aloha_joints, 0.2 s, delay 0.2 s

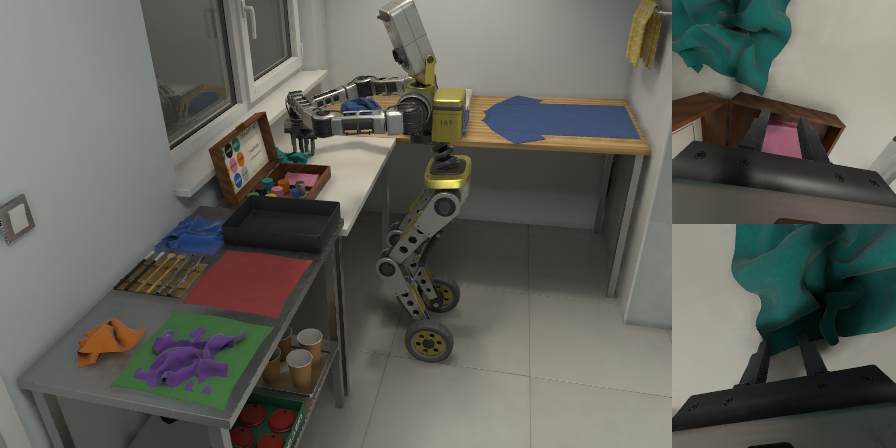R joints 82 22 -93 61 86 -81 -51, 563 -155 13, 0 0 -100, 100 -1 0, 39. L joints 87 13 -84 69 86 -94 -34, 521 46 111, 0 0 -100, -100 0 0, 39. Torso joints 357. Base. Camera -242 2148 959, 25 -84 -48, -96 -26 -5
[1.527, 0.234, -1.468, 1.209, 1.501, -1.646, -0.599, 0.36, 1.427, 0.392, -1.627, 1.063, 1.505, -1.409, -0.886, 0.36, 0.357, 0.000, 0.000, 0.000]

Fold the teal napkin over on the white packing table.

[1.527, 0.232, -1.468, 1.206, 1.502, -1.646, -0.601, 0.36, 1.422, 0.387, -1.627, 1.050, 1.507, -1.407, -0.894, 0.28, 0.357, 0.000, 0.000, 0.000]
